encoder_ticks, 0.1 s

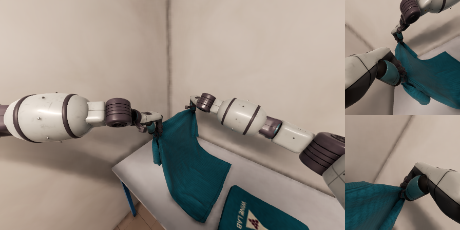R joints 88 34 -77 90 -154 55 -117, 912 -59 393, 48 7 -88, 87 12 48, 0, tips 21 48 154, 30 63 155, 4 59 153. L joints 111 63 -100 131 52 -51 57, 606 136 392, 22 -10 -97, -87 44 -24, 0, tips 23 -48 154, 31 -67 156, 6 -61 153. Torso joints 555. Base. Head 6 29. Camera 136 9 763, 87 9 -48, 10 -99 0
3051,2430,1170,3071,293,2672,713,0,21,48,154,30,63,155,4,59,153,3306,2761,905,3533,2640,1465,2694,0,23,-48,154,31,-67,156,6,-61,153,555,0,0,2048,2114,2373

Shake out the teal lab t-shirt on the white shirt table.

3045,2467,1176,3116,280,2704,736,0,26,86,136,28,37,143,7,49,148,3312,2751,901,3544,2645,1473,2689,0,26,-85,137,28,-38,143,7,-52,148,555,11,-5,2069,2115,2371
